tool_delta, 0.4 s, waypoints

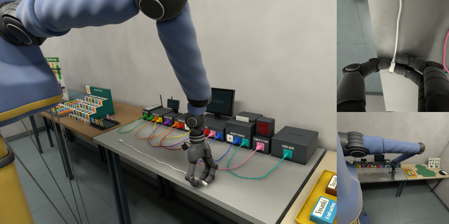R 84 566 789, 4 99 -11, 76 4 65, 8, tips 0 -17 159, 15 15 159, -15 14 160. Base. Camera 570, -3 31 95, 100 9 0

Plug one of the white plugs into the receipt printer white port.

R500500501500500500492t500507496i500494498m500493497 B500500500
